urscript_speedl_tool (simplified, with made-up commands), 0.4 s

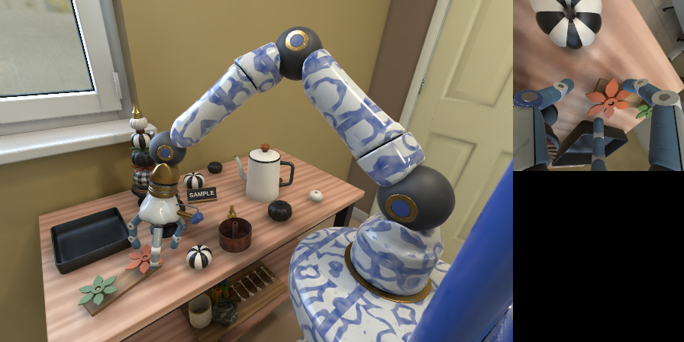R -221 459 442, -18 97 -19, -66 -26 -70, 81, tips 0 -49 147, 42 24 146, -42 24 146. Base. Camera 1258, 2 47 88, 100 -4 0

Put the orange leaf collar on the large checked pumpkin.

speedl(in_tool([0.000, 0.006, 0.019, 0.00, 0.00, 0.00]), a=5)
rq_move(134)
set_thumb([0.000, 0.014, 0.000])
set_index([-0.014, -0.009, -0.001])
set_middle([0.014, -0.009, -0.001])
set_base([0.000, 0.000, 0.000])
